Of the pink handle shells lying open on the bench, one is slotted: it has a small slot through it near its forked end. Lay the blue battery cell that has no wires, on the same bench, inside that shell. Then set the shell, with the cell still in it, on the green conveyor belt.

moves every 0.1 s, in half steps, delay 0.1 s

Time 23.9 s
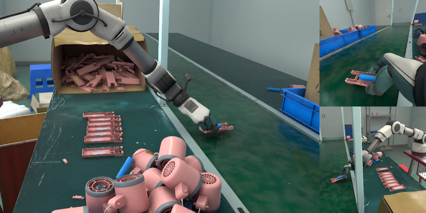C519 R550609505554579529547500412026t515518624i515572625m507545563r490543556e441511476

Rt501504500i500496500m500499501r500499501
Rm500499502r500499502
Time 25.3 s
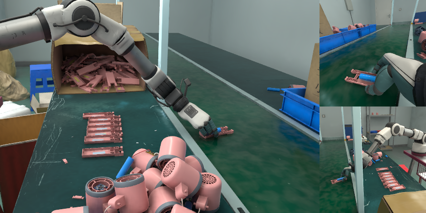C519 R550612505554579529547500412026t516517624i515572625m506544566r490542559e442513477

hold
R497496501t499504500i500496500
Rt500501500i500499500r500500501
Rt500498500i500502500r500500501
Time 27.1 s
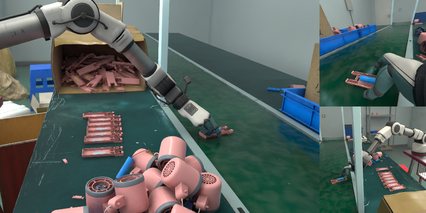C519 R549609504554579529547500412048t515504625i515590626m506544574r490541566e441510476

R448414478t500489498
R435422470
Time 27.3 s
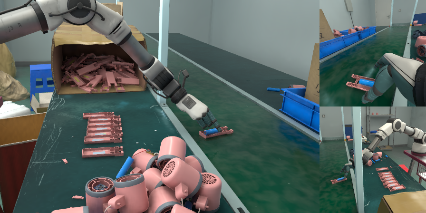C519 R546602503555578529547500412067t515492624i515603625m506544574r490541566e439503475

R429434467
R437452470
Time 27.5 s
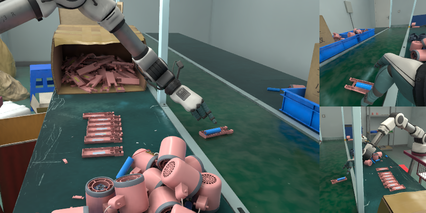C519 R540594500555578529547500412069t515488623i515602625m506544574r490541566e434492473

R461474484
hold
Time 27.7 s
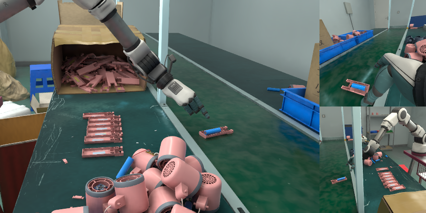C519 R533589497555578530548500412070t515488623i515601625m506544574r490541566e429484472

hold
hold
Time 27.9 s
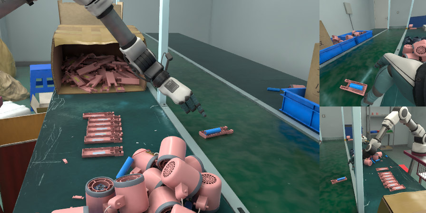C519 R532588496555578529547500412070t515488623i515601625m506544574r490541566e428483472

hold
hold
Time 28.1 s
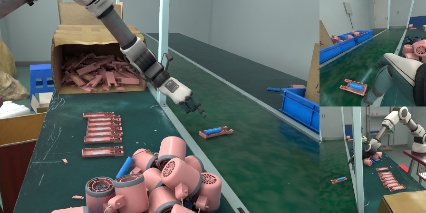C519 R532588496554579529547500412070t515488623i515601625m506544574r490541566e428483472

hold
hold
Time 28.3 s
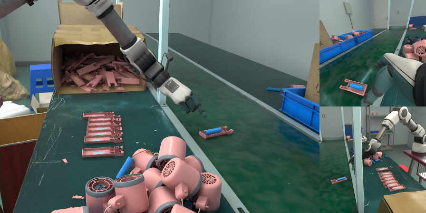C519 R532588496554579529547500412070t515488623i515601625m506544574r490541566e428483472

hold
hold
